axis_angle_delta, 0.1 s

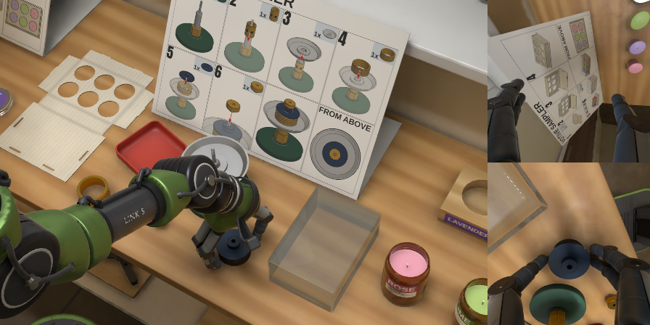R 421 -160 19, -3 0 -100, -98 17 3, 63, tips 0 -41 146, 12 39 147, -12 39 147. L 383 547 280, 35 29 -89, -94 11 -33, 126, tips 0 75 145, 12 -74 147, -12 -74 147. Base. Camera 39 -726 1154, 35 48 -80, 77 -64 -4

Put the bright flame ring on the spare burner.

right position: 0.0 0.0 1.1; gripper: 6.4; thumb: 0.0 -0.1 0.0; index: 0.0 0.0 0.0; middle: 0.0 0.0 0.0
left position: 0.0 0.0 0.0; rotation: 0.19 -0.98 0.00 0.1; middle: 0.0 0.0 0.0
base: 0.0 0.0 0.0
